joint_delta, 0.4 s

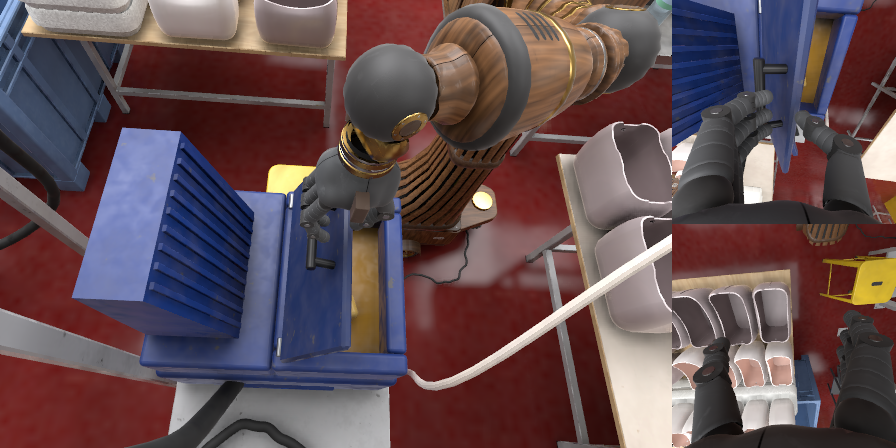R joints -5 144 117 -41 63 108, 435 -370 1369, 0 0 -100, 0 100 0, 126, tips 0 -75 145, 23 74 147, 0 74 147, -23 74 147. L joints -4 121 60 120 -96 -26, 422 719 1484, 9 3 -100, -100 0 -9, 26, tips 0 22 145, 23 -21 147, 0 -21 146, -23 -21 147. Torso joints 939. Camera 457 951 1980, -5 -41 -91, -100 -3 7

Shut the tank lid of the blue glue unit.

R499502500502500499500 L361561409595512453497t500499500i500502499m500502501r500501500
